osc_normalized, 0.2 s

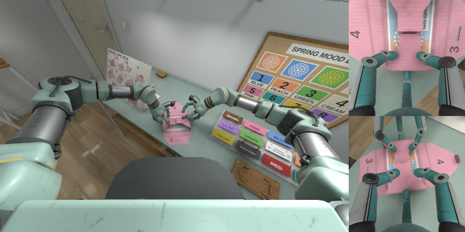R 530 -66 73, 5 70 -71, 84 -41 -35, 47, tips 0 -25 147, 22 13 146, -38 22 146. L 523 53 36, 2 -34 -94, -83 -53 17, 45, tips 0 31 146, 27 -15 146, -27 -15 147. Base. Head 0 52. Camera 102 -1 619, 61 0 -79, 0 -100 0

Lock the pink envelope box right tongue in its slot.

[0.000, 0.002, 0.000, 0.000, 0.000, 0.000, 0.31, 0.000, 0.000, 0.000, 0.000, 0.000, 0.000, 0.000, 0.000, 0.000, 0.001, 0.011, 0.010, -0.148, -0.010, 0.000, 0.38, 0.000, 0.000, 0.000, 0.000, 0.000, 0.000, 0.000, 0.000, 0.000, 0.000, 0.000, 0.000, 0.000, 0.000]
